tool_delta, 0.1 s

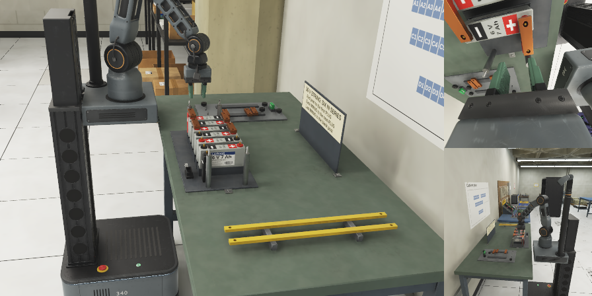R -73 561 1675, 0 100 0, -98 0 -20, 36. Base. Camera 739, 2 42 91, 100 -4 0

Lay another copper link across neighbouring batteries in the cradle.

R462467492500500500500 B500500500
